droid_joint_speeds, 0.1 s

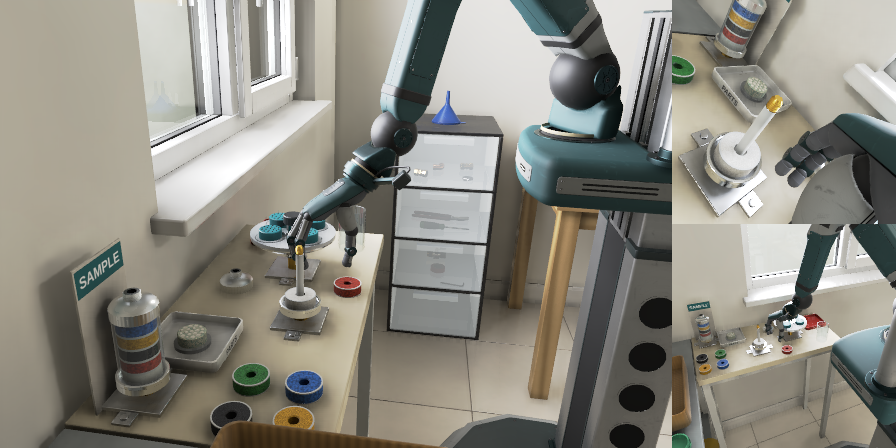R joints -31 37 128 -24 11, 468 266 900, -2 12 -99, 93 37 3, 57, tips 15 11 125, 21 83 126, 4 83 126. Torso joints 701. Base. Camera 281 1068 1281, 19 -91 -36, -98 -21 1

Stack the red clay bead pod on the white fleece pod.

[0.06, 0.05, 0.18, -0.14, -0.71, 0.41, 0.000, 0.000, 0.000, 0.000, 0.000, 0.000, 0.000, 0.000, 0.000, 0.000, 0.000, 0.000, 0.00]
